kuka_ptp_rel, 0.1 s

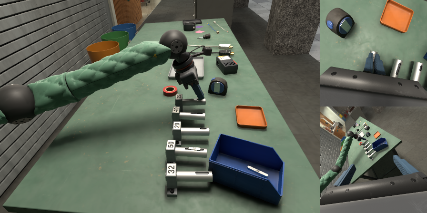R joints -10 47 47 144 -94 79 26, 493 -448 347, 75 45 -48, 26 -88 -40, 110. L joints 60 10 -46 62 -128 80 -17, 1031 -16 65, 26 -33 -91, -79 -62 -1, 7. Torso joints 660. Camera 512 -353 454, 56 60 -57, 68 -73 -9

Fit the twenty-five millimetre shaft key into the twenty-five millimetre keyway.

L: PTP_REL {A1 0.56, A2 -0.31, A3 -0.50, A4 -0.81, A5 -0.09, A6 1.03, A7 0.07}
L: GRIP(0.0)
